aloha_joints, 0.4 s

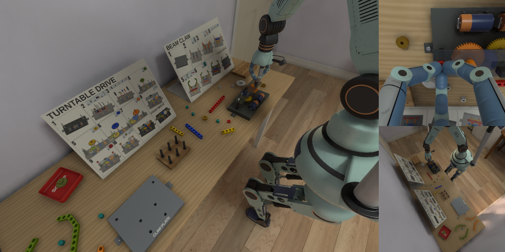R joints 30 20 120 10 31 -95, 333 -208 815, 0 0 -100, 54 84 0, 4, tips 0 -9 145, 9 4 146, -10 5 145. Torso joints 193. Base. Camera 108 572 1355, 44 -48 -76, -79 -62 -6
[0.524, 0.352, 2.098, 0.176, 0.537, -1.666, 0.03, 0.000, -0.009, 0.145, 0.009, 0.004, 0.146, -0.010, 0.005, 0.145, 0.193, 0.000, 0.000, 0.000]

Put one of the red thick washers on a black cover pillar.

[0.524, 0.352, 2.099, 0.178, 0.535, -1.663, 0.14, 0.000, -0.018, 0.146, 0.015, 0.009, 0.146, -0.015, 0.009, 0.146, 0.193, 0.000, 0.000, 0.000]
